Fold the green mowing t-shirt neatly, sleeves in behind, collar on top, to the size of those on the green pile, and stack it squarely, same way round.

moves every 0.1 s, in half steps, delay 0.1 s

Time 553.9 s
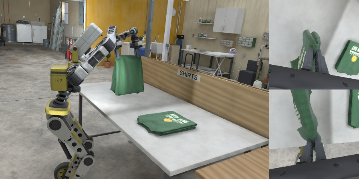C515 R473558711524597505565487425008e460528642 L511558748524597505565488425008e439540765

R514482442493470494500e498480438 L471482480493472494500
R517482438491468494500 L468482477493468496500
R519482439491466494500e502492439 L469482473491466494500
R521484439491466494500e496490438 L467484471491466494500
R523484439491466494500e498496442 L463484470491466494500e473478505
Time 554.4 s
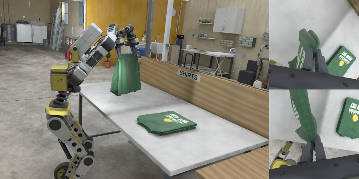C515 R477553696528596506583479448008e461525626 L504553742528596506582479447008e434537768

R524486444491468494500e497498446 L463486470491468496500e467472501
R523488448491470494500e494496450 L465488470491468496500e471476500
R520488453491472494500e497500456 L468490469491470496500
R517490459491474494500e501506464 L470492469491474496500
R516494464493478496500e502508470 L473494474493478496500
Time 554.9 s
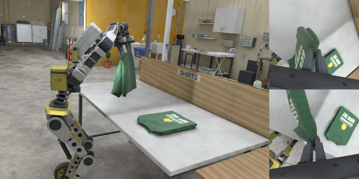C515 R483550681531595506592471474008e460524612 L494550734531595507592472474008e427532768

R513494468495480497500 L474494476493480494500
R512494472495482497500 L476494477495482495500
R510494473493482494500e495500476 L477494475495484497500
R511496476493484494500e488496477 L479494475494484499500
R509496477495484497500e490498478 L478496477495484497500
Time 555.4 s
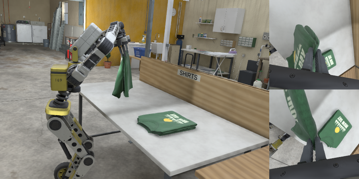C515 R486548674534594507594467493007e460526605 L488548727533594507594467492008e424529768

R509496477496484497500e496504479 L478496477495484497500
R508496479495486497500e500506482 L480496478495486497500
R508496481495488497500e499506485 L482496480495486497500
R508498483496488497500 L483498482496488497500
R505498485496488497500 L485498483496490499500
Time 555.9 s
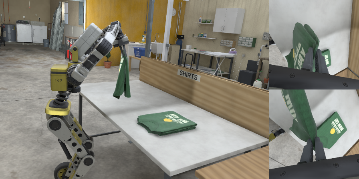C515 R489547668535593507593464506007e459526600 L483547721536593507593464507008e421527767

R505498487496490497500 L487498483496492499500
R504498491496492499500 L488498487496492499500
R502498492498494500500 L490500490498492498500
R502500492498496500500 L492500490498494498500
R501500494498496498500 L495500493498496500500
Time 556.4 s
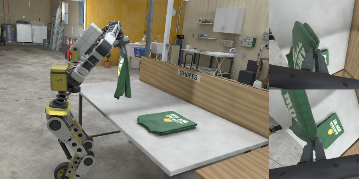C515 R490547665536593507592463514007e459527597 L480547718536593508592463514008e420526766

L497498495
R500500498500498500500
R500500498
hold
hold
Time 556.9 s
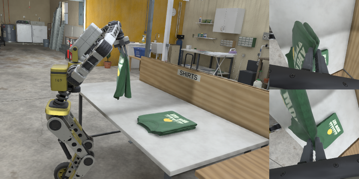C515 R490547664536593508592463516007e459528596 L479547717536593507592463516008e420525765

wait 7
B500500498
B500500492
B500500483
B500500474
L500500498 B500500466
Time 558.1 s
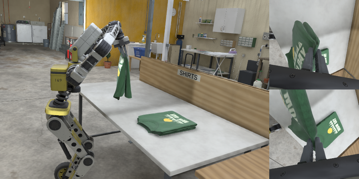C515 R490547662536593507592463514007e457528595 L480547715536593507592463514008e422525765

B500500458
B500500451
R500500498 B500500445
B500500439
B500500433
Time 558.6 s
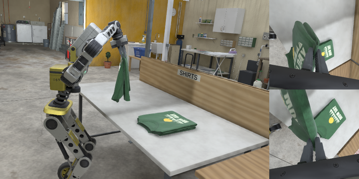C515 R487547646537593501593463499007e444528585 L486547699537593501593463499008e437525758

R498498498 L500500498 B500500428
B500500424
B500500421
B500500418
R500500500 B500500416
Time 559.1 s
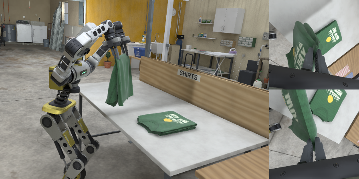C515 R477547620536593491589463474007e419528573 L490547672536593491589463474008e459525742

R500500500500502500500 B500500416
B500500416
B500500416
B500500417
B500500420
